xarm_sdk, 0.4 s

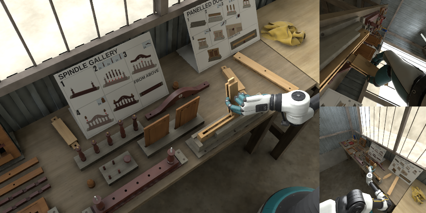R 399 -501 181, 28 -91 -32, 95 31 -4, 31, tips 15 22 124, 24 69 125, 7 69 125, -10 43 56, -22 42 51. Base. Camera 875 21 1051, -19 -54 -82, -94 33 0
arm.set_servo_cartesian([399.1, -501.4, 180.5, -172.9, 71.3, 114.7])
arm.set_gripper_position(279)
arm.move_thumb(15.5, 22.5, 123.9)
arm.move_index(23.5, 69.1, 125.1)
arm.move_middle(6.9, 68.7, 124.9)
arm.move_ring(-10.2, 43.0, 56.1)
arm.move_little(-21.8, 41.6, 51.1)
base.move(0.0, 0.0, 0.0)

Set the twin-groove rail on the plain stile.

arm.set_servo_cartesian([396.1, -490.9, 181.7, -165.6, 78.4, 121.7])
arm.set_gripper_position(148)
arm.move_thumb(16.9, 45.3, 117.2)
arm.move_index(22.7, 57.5, 122.2)
arm.move_middle(6.3, 59.0, 121.7)
arm.move_ring(-10.3, 43.2, 55.8)
arm.move_little(-21.4, 41.6, 51.3)
base.move(0.0, -0.1, 0.0)
